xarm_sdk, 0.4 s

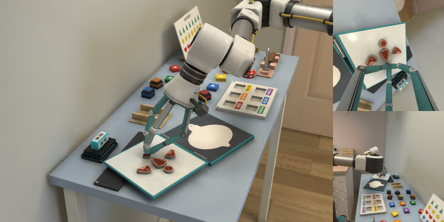R 559 136 45, 37 29 -88, 81 37 46, 0, tips 0 -4 198, 5 4 200, -5 5 200. Base. Camera 169 902 648, 36 -79 -50, -91 -41 0
arm.set_servo_cartesian([559.4, 136.1, 45.3, 152.3, -5.6, 117.4])
arm.set_gripper_position(0)
arm.move_thumb(0.0, -4.4, 198.4)
arm.move_index(4.7, 4.2, 200.0)
arm.move_middle(-4.9, 5.0, 200.0)
base.move(0.0, 0.0, 0.0)

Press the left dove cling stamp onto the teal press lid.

arm.set_servo_cartesian([514.1, 110.6, 40.6, 152.3, -5.6, 117.4])
arm.move_thumb(0.0, -2.7, 198.0)
arm.move_index(-1.2, 1.4, 197.7)
arm.move_middle(1.6, 2.2, 197.7)
base.move(0.1, -0.1, 0.0)
